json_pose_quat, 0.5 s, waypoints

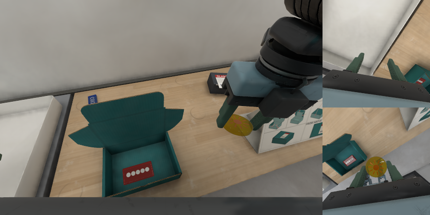R 328 -157 1101, 0 0 -100, -9 -100 0, 57. L 282 483 972, 0 0 -100, 50 -87 0, 68. Base. Head 0 50. Camera 186 1 1317, 64 0 -77, 0 -100 0
{"right": {"position": [0.328, -0.157, 1.101], "rotation": [0.001, 0.999, -0.045, 0.000], "gripper": 0.057}, "left": {"position": [0.282, 0.483, 0.972], "rotation": [0.001, -0.966, -0.260, 0.000], "gripper": 0.068}, "base": [0.000, 0.000, 0.000], "head": [0.000, 0.873]}

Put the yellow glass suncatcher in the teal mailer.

{"right": {"position": [0.328, -0.158, 1.101], "gripper": 0.053}, "left": {"position": [0.282, 0.482, 0.972], "rotation": [0.001, -0.966, -0.258, -0.002]}, "base": [0.001, 0.014, -0.009], "head": [-0.001, 0.865]}
